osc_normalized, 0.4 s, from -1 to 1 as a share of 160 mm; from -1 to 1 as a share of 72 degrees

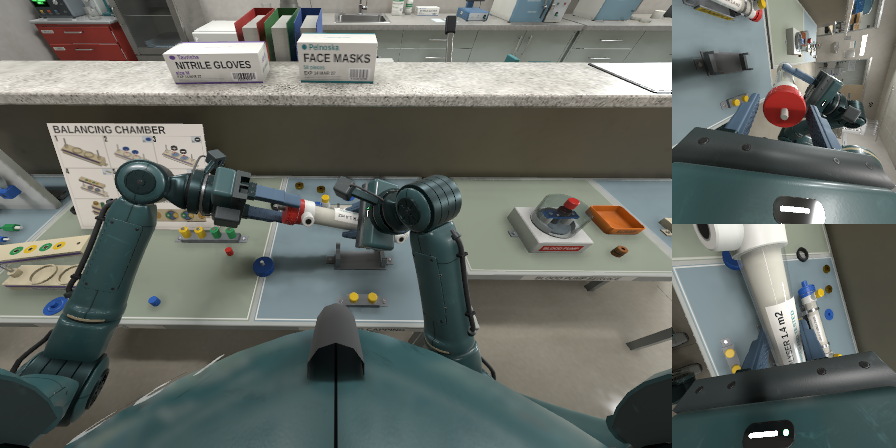R 443 -29 206, 52 41 -75, 84 -12 52, 39. L 423 87 262, 13 -90 -40, -31 -43 85, 65. Base. Head 0 48. Camera 108 0 573, 67 0 -74, 0 -100 0

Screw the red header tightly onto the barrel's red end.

[0.000, 0.000, 0.000, 0.000, 0.000, 0.000, 0.47, -0.019, 0.132, 0.052, 0.007, 0.007, 0.000, -0.11, 0.000, 0.000, 0.000, 0.000, 0.000]
